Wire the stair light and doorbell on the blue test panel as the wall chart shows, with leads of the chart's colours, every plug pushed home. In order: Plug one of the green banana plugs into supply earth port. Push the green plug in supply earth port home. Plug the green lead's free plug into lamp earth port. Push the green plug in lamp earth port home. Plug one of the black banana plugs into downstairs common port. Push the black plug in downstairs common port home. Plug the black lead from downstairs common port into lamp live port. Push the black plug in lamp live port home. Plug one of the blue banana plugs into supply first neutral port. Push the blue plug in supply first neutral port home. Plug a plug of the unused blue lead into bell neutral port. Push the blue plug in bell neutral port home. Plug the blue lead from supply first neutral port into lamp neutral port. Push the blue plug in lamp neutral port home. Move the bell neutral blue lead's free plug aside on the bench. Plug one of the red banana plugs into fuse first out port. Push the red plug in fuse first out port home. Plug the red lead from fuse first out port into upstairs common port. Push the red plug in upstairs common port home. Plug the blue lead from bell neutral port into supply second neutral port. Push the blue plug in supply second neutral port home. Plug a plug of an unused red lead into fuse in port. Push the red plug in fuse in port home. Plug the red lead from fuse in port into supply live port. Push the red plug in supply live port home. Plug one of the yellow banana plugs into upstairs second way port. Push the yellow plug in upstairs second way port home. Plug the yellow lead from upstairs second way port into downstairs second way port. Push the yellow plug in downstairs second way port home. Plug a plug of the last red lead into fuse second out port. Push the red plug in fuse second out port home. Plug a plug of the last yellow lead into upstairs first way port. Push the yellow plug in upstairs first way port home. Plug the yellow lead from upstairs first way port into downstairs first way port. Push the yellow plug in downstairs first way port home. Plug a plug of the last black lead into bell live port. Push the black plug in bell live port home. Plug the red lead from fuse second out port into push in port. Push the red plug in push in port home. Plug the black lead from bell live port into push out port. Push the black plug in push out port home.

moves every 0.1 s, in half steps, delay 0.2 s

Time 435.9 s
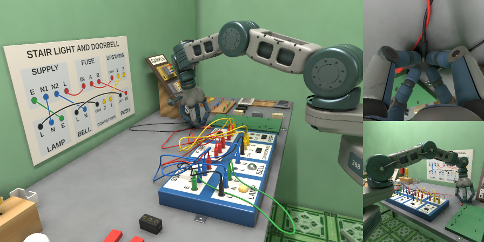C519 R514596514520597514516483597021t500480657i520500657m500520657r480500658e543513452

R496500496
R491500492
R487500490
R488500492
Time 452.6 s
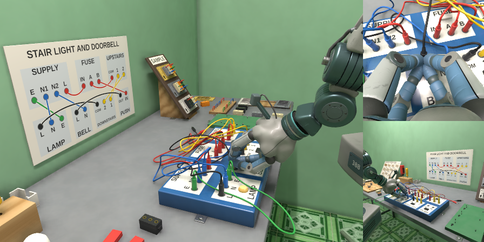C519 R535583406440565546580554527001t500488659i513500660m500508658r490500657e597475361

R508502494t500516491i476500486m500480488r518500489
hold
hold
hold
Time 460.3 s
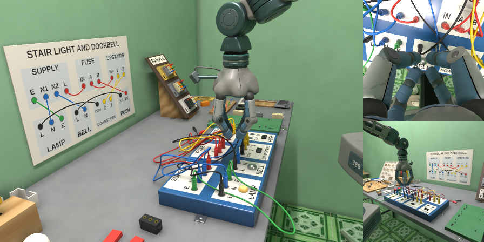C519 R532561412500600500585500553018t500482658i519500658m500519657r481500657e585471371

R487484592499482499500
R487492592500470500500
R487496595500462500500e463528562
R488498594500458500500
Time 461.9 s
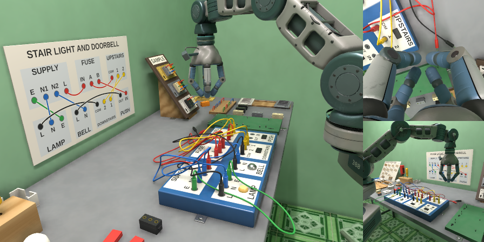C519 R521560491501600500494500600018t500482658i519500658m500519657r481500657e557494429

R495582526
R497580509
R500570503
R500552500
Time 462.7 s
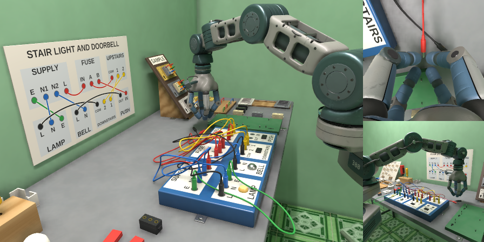C519 R520584498500600500488500599018t500482658i519500658m500519657r481500657e555504437

hold
R496512496506498497500e490510487
R496524493511496491500e478512476
R493530490518494487500e471510464
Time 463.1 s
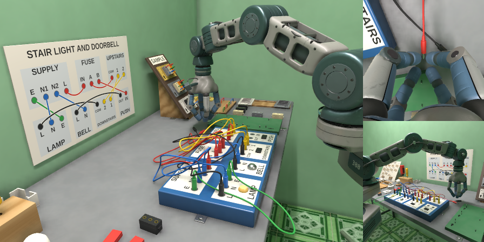C519 R520586498501600502487499599018t500482658i519500658m500519657r481500657e554505436

R493530490524492484500e465510458
R496530490522494483500
R498528493518494487500
R501524499
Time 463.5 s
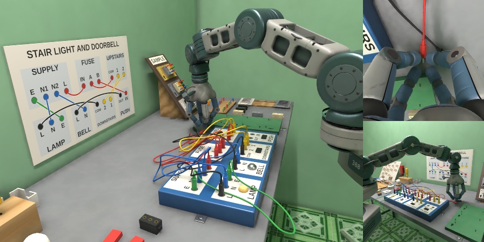C519 R519592497511598516482486597018t500482658i519500658m500519657r481500657e548507429

R500516500
hold
hold
hold
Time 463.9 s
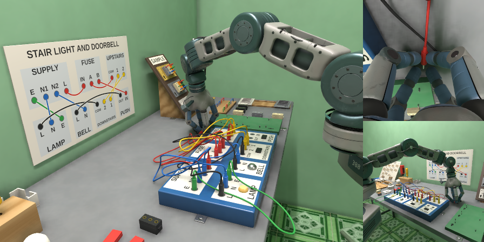C519 R519596497513597520480483597018t500482658i519500658m500519657r481500657e546509427

Rt500506500i495500500m500495500r505500500
hold
Rt500506500i495500500m500495500r505500500
Rt500506500i494500500m500495500r505500500
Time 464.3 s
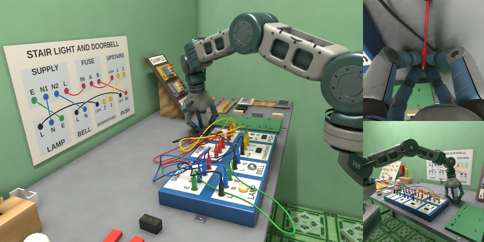C519 R519595497513597520480483597013t500484658i517500658m500517657r483500657e546509427

Rt500507499i494500499m500495500r505500500
Rt500507499i493500499m500495500r505500500
Rt500504499i492500499m500495500r506500500
Rt500503498i496500498m500494499r507500499
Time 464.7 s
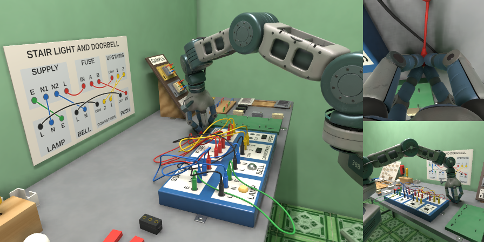C519 R519595497513597520480483597004t500488659i514500659m500512658r487500658e546509427

Rt500509496i490500495m500492496r508500496
Rt500513493i483500490m500486491r514500491
Rt500517491i478500487m500481487r520500487
hold
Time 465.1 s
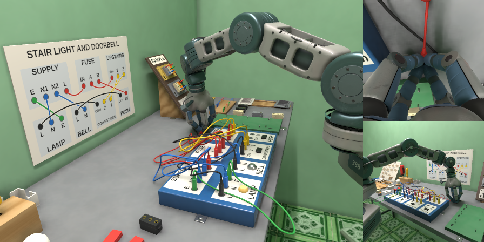C519 R519595497513597520480483597002t500489659i514500659m500510659r489500659e546509427

R500502500501500499500
hold
hold
R501492501t500519489i474500484m500480487r522500486
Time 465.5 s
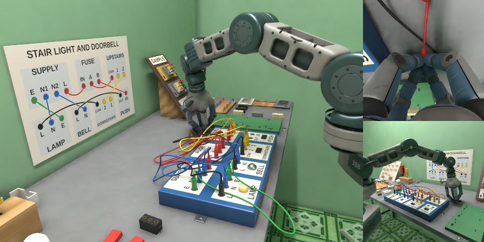C519 R519595497513597520480483596001t500489659i514500659m500508657r490500658e546509427

R501476501499502501500t500523485i468500478m500474481r528500480
R501454501494502503500t500521487i470500481m500476484r525500483
R504436501487504507500t500519489i474500484m500480487r522500486
R509420503481508515500t500518489i475500484r521500486
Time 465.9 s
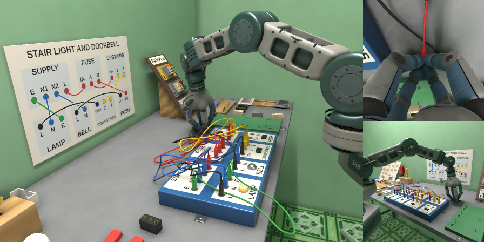C519 R519590497513597519481484597000t500489659i514500659m500508657r490500658e547506427

R517410505476510519500t500520488i472500482m500478485r524500484
R525410499475510520500t500522487i469500480m500476483r526500482
R535418495474510519500t500524485i467500477m500473481r529500479
R552434483474510519500
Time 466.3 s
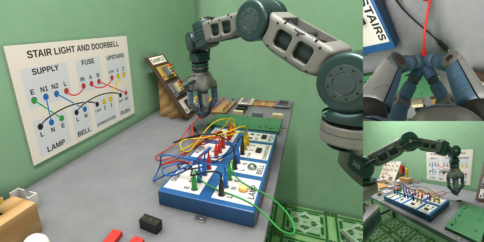C519 R521575497503600506487495599000t500489659i514500659m500508657r490500658e555499432

R569448472474510522500
R575462456474510525500
R574472446472512526500
R569484442471512525500
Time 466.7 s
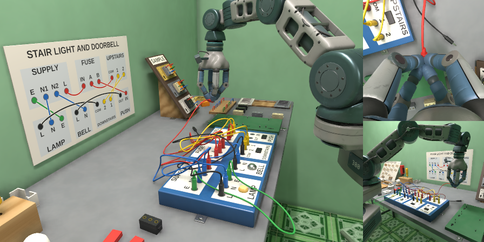C519 R531562492489599489494510599000t500489659i514500659m500508656r490500657e571486438

R567494439471510525500
R562502435472510526500
R556508429475510526500
R554518429475510526500
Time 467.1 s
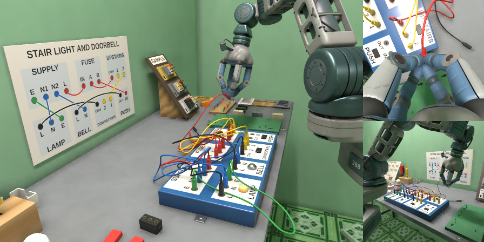C519 R547559478469591471499530596000t500489659i514500659m500508656r490500657e585478438

R548528432475510526500
R537550452477510527500
R524572478477510527500
R514578494481510523500
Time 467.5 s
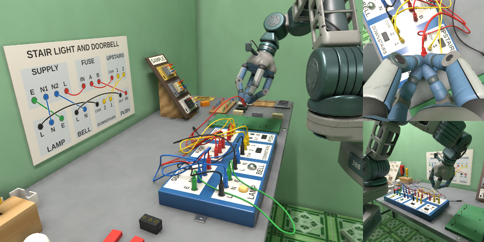C519 R555563466452579462499543590000t500489659i514500659m500508656r490500657e594479438

R507566501488508516500
R503546500495504509500
R501532501
R501518501
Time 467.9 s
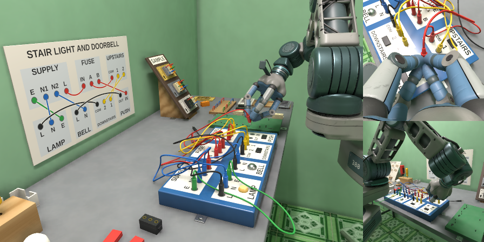C519 R558577464439566457497553585000t500489659i514500659m500508656r490500657e601489448

hold
hold
hold
R504506498t500522486i468500478m500475482r527500481e501512501
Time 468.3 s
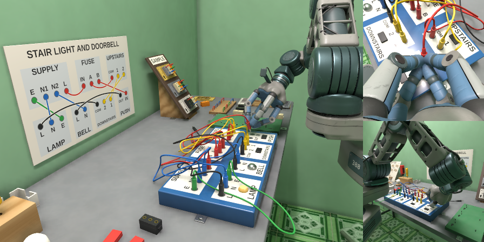C519 R558581464438566457497553585000t500489659i514500659m500508656r490500657e602490449

R507512498t500521488i471500481m500477485r525500484
R508512500t500519488i472500482m500479486r523500485
R504508501t500518489i474500484m500480487r522500486
R501508501t500518490m500481488r521500487
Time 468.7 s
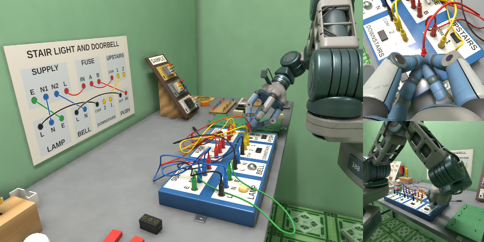C519 R559582464438566457497553585000t500489659i514500659m500508656r490500658e602492449

R500506500t500517490i475500485m500482488r520500487
R500504500i476500486m500482489r520500488
R501506501m500483489r519500488
R503502503t500515492i479500488m500486491r516500490
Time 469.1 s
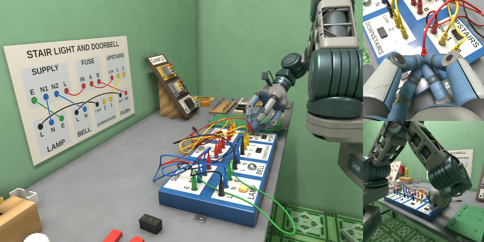C519 R559584464438566457497553585000t500489659i514500659m500508656r490500658e603493449

R506498508t500513493i482500490m500489493r514500492
R507498510t500511495i485500492m500491495r511500494
R509498511t500509495i487500493m500493496r509500495
R509500511t500510495i486500493m500492496r510500495
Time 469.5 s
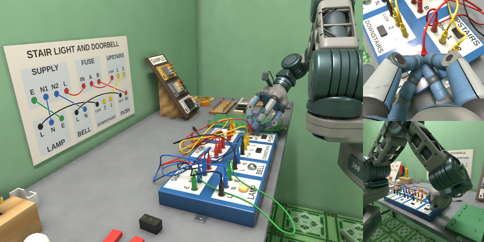C519 R560584465438566457497553585000t500489659i514500660m500508657r489500658e603493450

R507500510t500509495i487500493m500493496r509500495
Rt500510495i486500493m500492496r510500495
Rt500509495i487500493
hold
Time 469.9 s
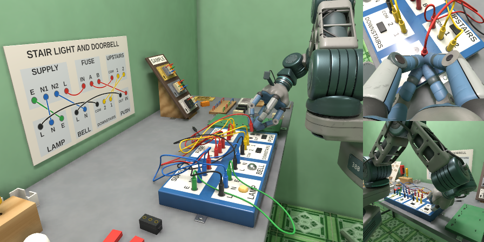C519 R562583467438566457497553585000t500489659i514500660m500509657r489500658e604494452

hold
R503502503t500513493i481500489m500486492r516500491
R503506503t500519489i472500483m500478486r524500485
R503508503t500523486i467500478m500473481r529500480
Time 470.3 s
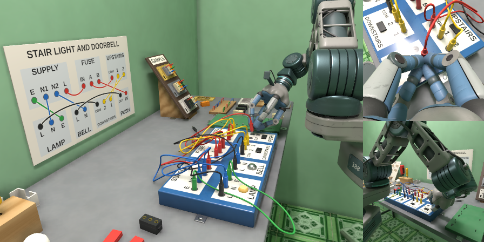C519 R562584467438566457497553585000t500489659i515500659m500509657r489500658e604494452

R501508501t500526483i462500472m500469476r533500475
R501508501t500529480i458500467m500465472r537500470
R500508503t500532476i454500461m500462466r541500464
R499506501t500535473i450500455m500459461r544500459
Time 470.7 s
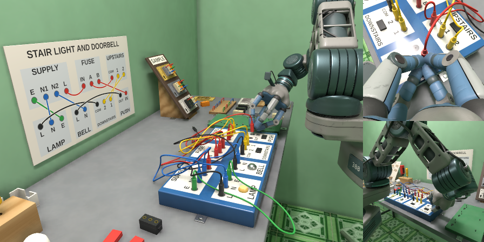C519 R563584467438565456497553585000t500490658i515500659m500507656r490500657e605495452

Rt500537470i447500449m500457456r547500453
hold
hold
Rt500533474i450500455m500461462r544500459
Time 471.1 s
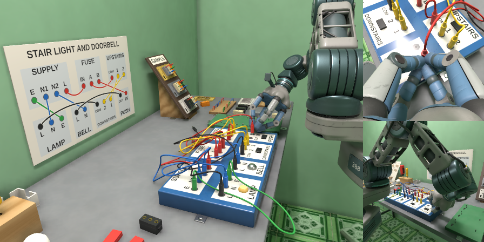C519 R563585467438565456497553584000t500491658i515500660m500506655r490500657e605495453

R496502502503500497500t500519486i466500475m500477481r528500479
R493500499510502487500t500496497i496500493m500505498r499500496
R490498496518504476500t500494500i501500498m500510502r495500500
R488494492522504468500t500485501i510500499m500516503r488500501
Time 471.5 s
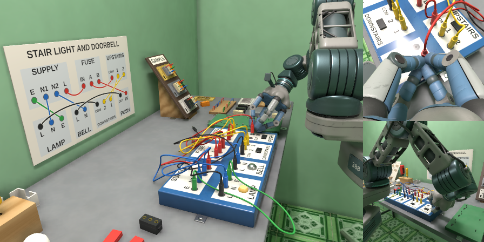C519 R562585468440568458499552586000t500490657i515500659m500507655r489500657e603493450

R487492490523504467500t500485502i512500501m500513503
R486492489522504466500t500486501i512500501
R486492489523504464500t500493500i506500500
R487492490523504464500t500501500i500500499
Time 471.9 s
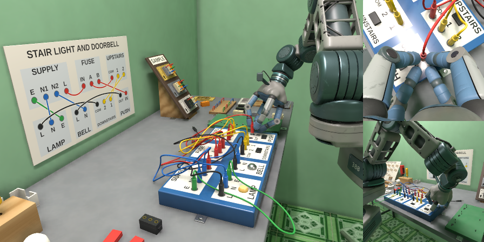C519 R560584466457586471512537592028t500474658i524500657m500522658r478500658e592484433

R487492490522504466500t500505500i497500500
R487494490520502467500
R487494493522502466500t500505500i496500501m500497500r503500500
R490496493522504466500t500504499i496500499m500494498r506500498
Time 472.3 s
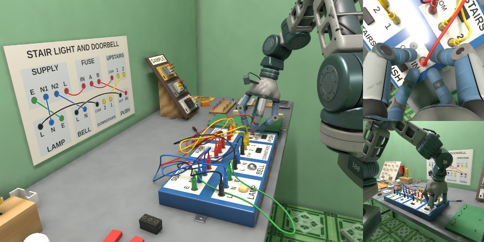C519 R559583465476596485520520596029t500475658i524500657m500523658r477500658e583478417

R491498495520504467500t500513493i480500490m500479489r522500489
R496498496512502479500t500506497i490500496m500491496r510500496
Rt500512494i482500490m500483490r517500490
Rt500510496i482500490m500483490r518500489
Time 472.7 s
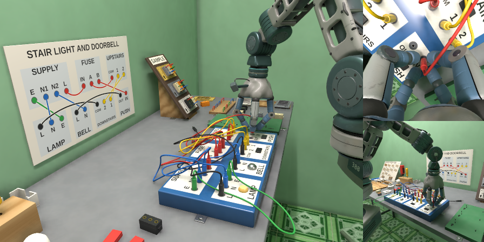C519 R558583464498600499525501597010t500484654i514500654m500513654r487500654e577477408

Rt500513493i477500486m500478486r523500485
Rt500522485i465500471m500465471r536500470
R500500500t500525481i461500465m500461465r540500464
R500504500t500525481i460500464r540500463
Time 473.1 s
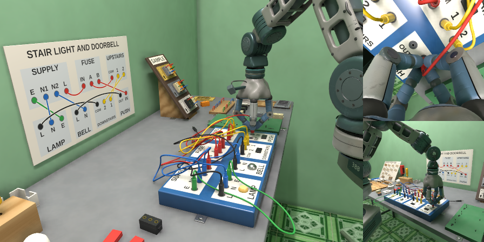C519 R558583464500600500525500597006t500487654i513500654m500512653r488500654e577477407

R500510500r539500464
R500516500
R499522499t500525482
R499524499
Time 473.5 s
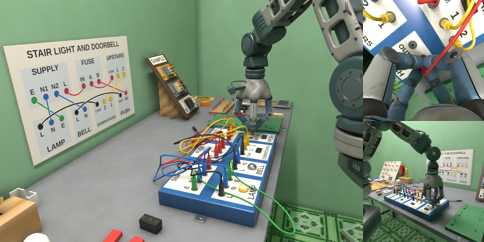C519 R558583464500600500525500597005t500487653i512500654m500511653r489500653e577477408

R499526499
hold
R497518497
hold
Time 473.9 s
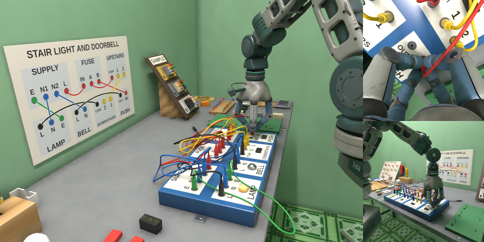C519 R558585465499600500525500597004t500487653i512500653m500511653r489500653e576478409

hold
R497514497t500521486i466500472m500467473r534500472
R497510497t500515491i475500482m500476483r524500482
Rt500505497i491500495m500491495r509500495
R497510497t500499500i501500500m500501500r499500500
Rt500498500i502500500m500502500r498500500
hold
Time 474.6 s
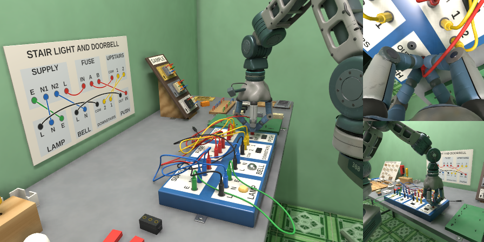C519 R558585465499600500525500597007t500486653i514500654m500512653r487500654e576478409

hold
R500498497r501500499
R499480499r502500499
R500458500t500501500m500498499
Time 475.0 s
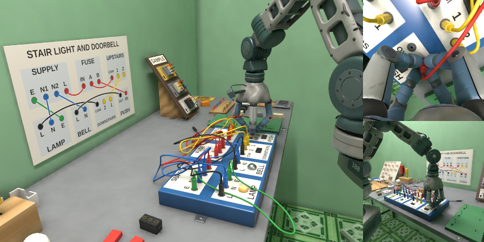C519 R558585464500600500525500597011t500485653i515500654m500515654r485500654e576478409

R500438503
R500428506t500500501i502500501m500501500r498500500
R499426510t500495502i505500502m500506502r494500502
R496428516t500493503i507500503m500508503r492500503
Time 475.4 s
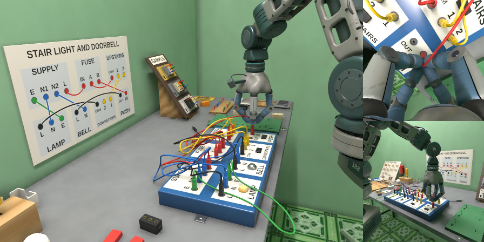C519 R557572465500600500525500597010t500485654i516500654m500514653r486500654e578474404

R484440529t500493503m500507503r493500503
R468456539499498499500i505500502m500505502r495500502
R454474548499488499500
R447486549500476500500t500499501m500502501r498500501
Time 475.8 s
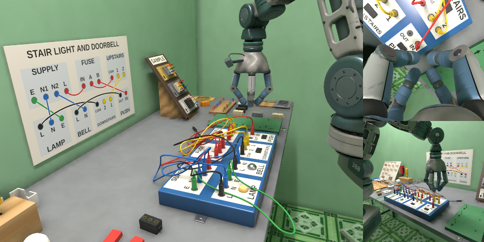C519 R553560471500600500523500597025t500477657i522500657m500522656r478500657e577473405

R445494549500460500500
R445498549500446500500e469528550
R442502549501440501500e467532552
R440502548500440503500e470530552
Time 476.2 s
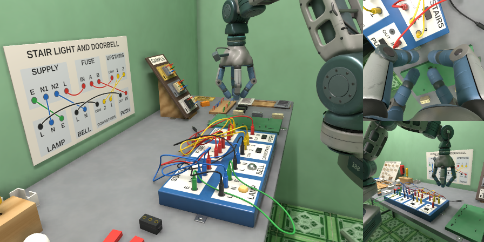C519 R543559480501600499497501600027t500477658i523500657m500523657r477500657e570478416

R442504547500440503500m500501500e470530554
R443506548501442501500
R442508549501442501500
R442508549501440501500
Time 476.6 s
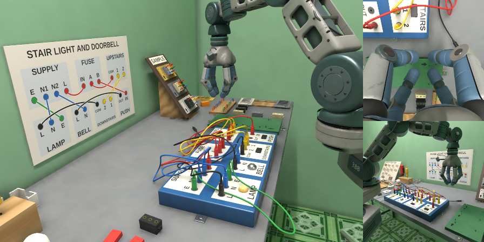C519 R528560492500600500450500587028t500477658i523500657m500524657r477500657e563485427

R443512548501440501500
R443516545501444501500t500504500i497500500m500496500r504500500
R449526542500454500500t500503499i496500499m500496499r504500499
R454538539500466500500t500503500i497500500m500496500r503500500
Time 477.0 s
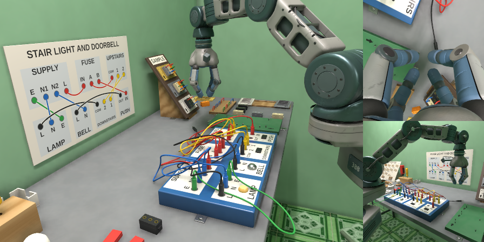C519 R518562500500600500422500562027t500477658i523500657m500523657r477500657e556493440

R467554529500482503500t500503499i497500499m500497499r504500499
R479564516t500499500i501500500m500501500r499500500
R490568507501500501500t500502499i496500499m500496499r504500499
R494566503t500499501i500500501m500500501r499500501
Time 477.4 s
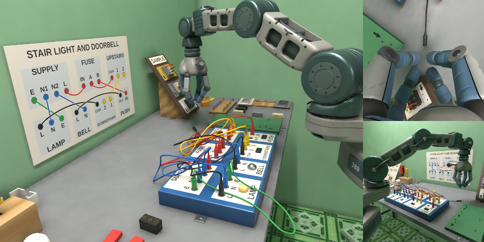C519 R510573507500600499413500549019t500481657i520500657m500519657r481500657e552502449

R497554503m500500501
R499536501
R500518500
hold
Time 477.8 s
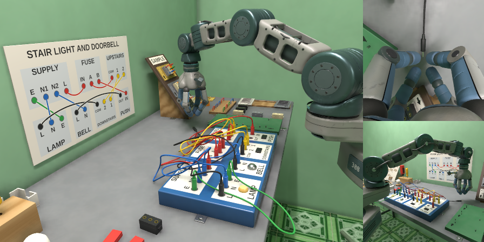C519 R510584508500600500413500549020t500480658i519500657m500519657r481500657e551506450

hold
hold
R501512496506498503500
R504526490514498505500e499488460
R505530486524500507500e497482442
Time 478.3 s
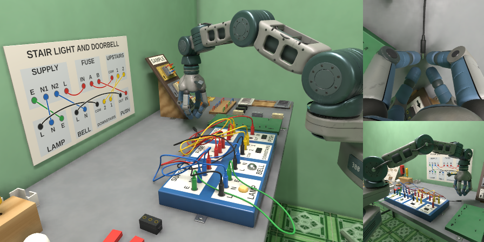C519 R509585508500600500413500549020t500480658i520500657m500519657r480500658e551506448

R505528486528500508500e501482435
R504528490526498505500
R504528493518498504500
R501524499511500503500
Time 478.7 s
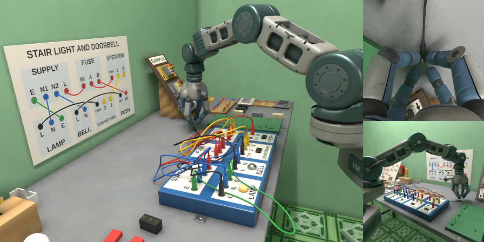C519 R510592505494598518412486546020t500480658i520500657m500519657r480500658e551503437

R501516501
hold
R499502499
Rt500506500i495500500m500495500r505500500
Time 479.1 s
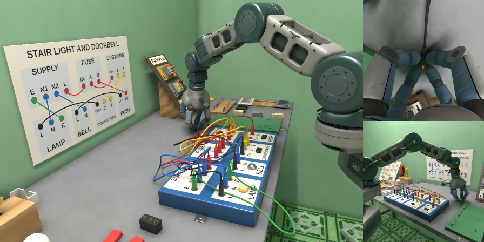C519 R511596505493597523413483545020t500480658i520500657m500519657r480500658e551503435

hold
Rt500506500i495500500m500495500r506500500
Rt500506500i495500500m500495500r506500500
Rt500506500i494500500m500495500r506500500
